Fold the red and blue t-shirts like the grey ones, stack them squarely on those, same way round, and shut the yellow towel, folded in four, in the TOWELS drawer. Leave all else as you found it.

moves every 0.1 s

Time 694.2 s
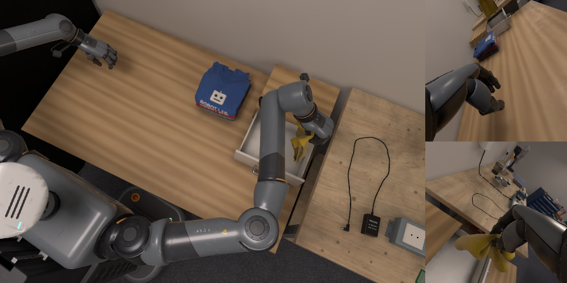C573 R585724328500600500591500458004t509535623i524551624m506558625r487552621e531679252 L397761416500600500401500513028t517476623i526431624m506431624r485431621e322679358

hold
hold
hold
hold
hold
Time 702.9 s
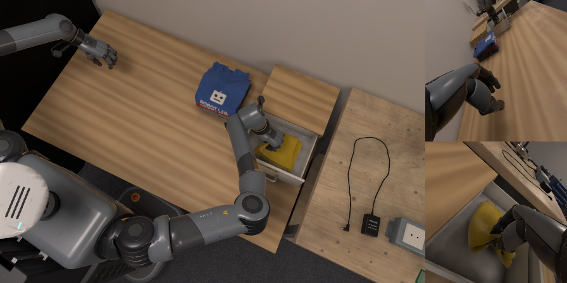C573 R561781340494600503590506457003t509534623i524551624m506558625r487551621e530702264 L397761416500600500401500512028t517476623i526431624m506431624r485431621e322679359

R493511503502500504500
R494509502501499503500
R497505501
R499502501
hold
hold
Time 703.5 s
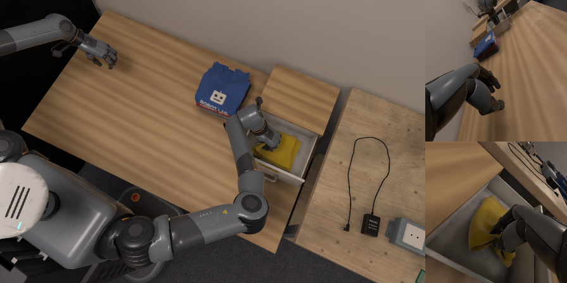C573 R559785341491599504590510458003t509534623i524551624m506558625r487551621e530704264 L397761416500600500401500512028t517476623i526431624m506431624r485431621e322679359

R499499500501500501500t510531488i499486494r500497499
R498498500t509520493i500495497m500495497r500503500e501495500
R498498500501500502500t508500499i501512501m500507499r499514501
R498498501t507486501i502525502m500511499r498519501
R498498501501501502500t506484500i502519500m500513499r499514500
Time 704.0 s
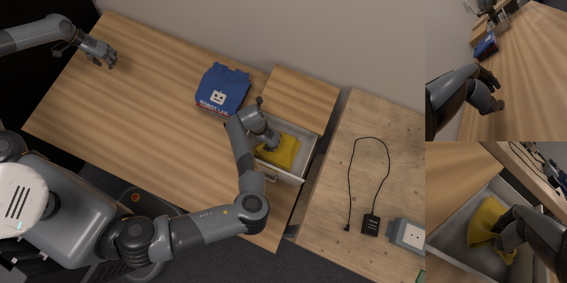C573 R558784341489599505590513458015t515532623i525563625m506564624r486563622e530702264 L397761416500600500401500513028t517476623i526431624m506431624r485431621e322679358

R498498501501501502500t503485500i501514499m500512500r499509499
R498498501501500502500t501495500i500504499m500506501r499506499
Rt500499500i500501500
R498499500501500502500t499501500
R498497501
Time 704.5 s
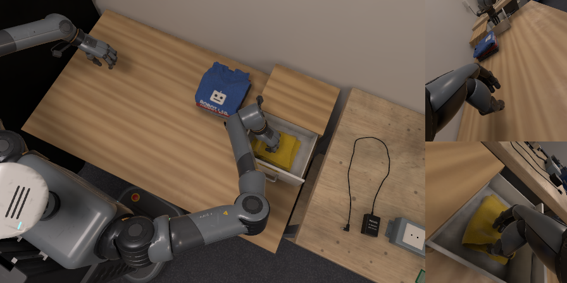C573 R556783342485599507589517458039t517519623i526575625m506574625r485574621e530702263 L397761416500600500401500512028t517476623i526431624m506431624r485431621e322679358

R497491501
R496485502
R497480502
R498476501499498499500
R498472499498496497500
